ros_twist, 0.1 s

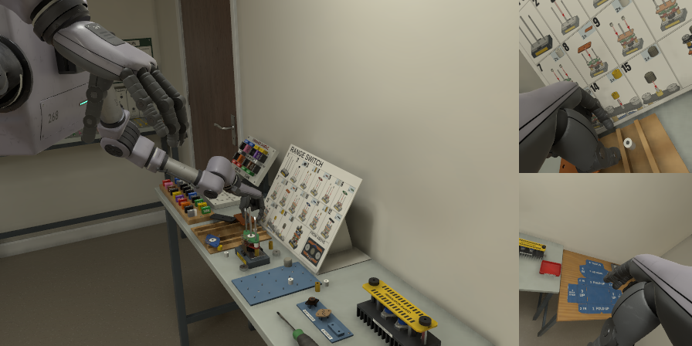R 325 -310 599, 0 0 -100, 100 0 0, 96, tips 15 -12 123, 26 105 124, 5 106 125, -16 106 122, -40 102 103. L 333 626 52, 2 2 -100, -75 -66 -3, 13, tips 15 -27 125, 22 -66 126, 5 -44 75, -11 -40 66, -27 -38 59. Base. Camera 554 -887 752, -12 94 -33, 99 11 -4

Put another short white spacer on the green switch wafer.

right_twist: {linear: {x: 0.000, y: 0.000, z: 0.000}, angular: {x: 0.00, y: 0.00, z: 0.00}}
right_gripper: {position: 0.096}
right_thumb: {thumb_x: 0.000, thumb_y: 0.000, thumb_z: 0.000}
right_index: {index_x: 0.000, index_y: 0.000, index_z: 0.000}
right_middle: {middle_x: 0.000, middle_y: 0.000, middle_z: 0.000}
right_ring: {ring_x: 0.000, ring_y: 0.000, ring_z: 0.000}
right_little: {little_x: 0.000, little_y: 0.000, little_z: 0.000}
left_twist: {linear: {x: 0.012, y: -0.023, z: -0.064}, angular: {x: 0.00, y: 0.00, z: 0.00}}
left_gripper: {position: 0.013}
left_thumb: {thumb_x: 0.000, thumb_y: 0.000, thumb_z: 0.000}
left_index: {index_x: 0.000, index_y: 0.000, index_z: 0.000}
left_middle: {middle_x: 0.000, middle_y: 0.000, middle_z: 0.000}
left_ring: {ring_x: 0.000, ring_y: 0.000, ring_z: 0.000}
left_little: {little_x: 0.000, little_y: 0.000, little_z: 0.000}
cmd_vel: {linear: {x: 0.000, y: 0.000}, angular: {z: 0.00}}
